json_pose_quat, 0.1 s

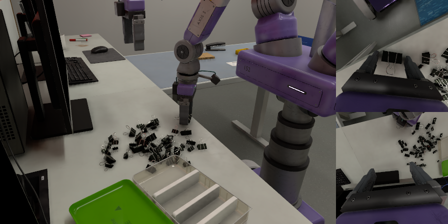R 526 -205 258, 0 0 -100, 0 100 0, 94. L 380 -127 16, 0 0 -100, 61 79 0, 72. Camera 756 554 424, -37 -81 -45, -91 41 0
{"right": {"position": [0.526, -0.205, 0.258], "rotation": [0.000, 0.000, 1.000, 0.000], "gripper": 0.094}, "left": {"position": [0.380, -0.127, 0.016], "rotation": [0.000, 0.323, 0.946, 0.001], "gripper": 0.072}}

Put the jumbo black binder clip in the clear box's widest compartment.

{"left": {"position": [0.380, -0.127, 0.015], "gripper": 0.032}}
